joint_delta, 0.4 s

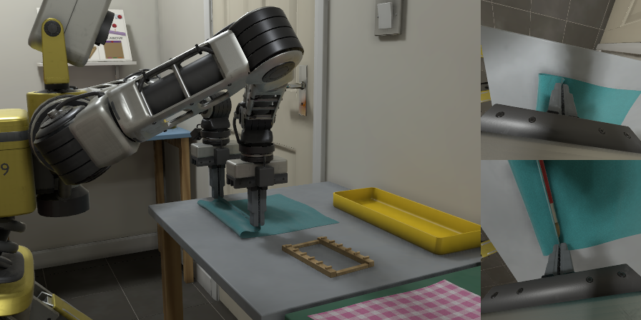R joints 121 24 -124 110 -68 63 -18, 389 -84 31, 0 0 -100, 100 1 0, 2. L joints 100 43 -100 116 95 -84 -17, 388 143 30, 1 0 -100, 100 1 0, 2. Torso joints 234. Base. Camera -8 -978 347, 37 91 -20, 93 -38 -1

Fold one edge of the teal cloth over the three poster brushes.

R501499499502498500503512 L500497500497503496499512 B500500500
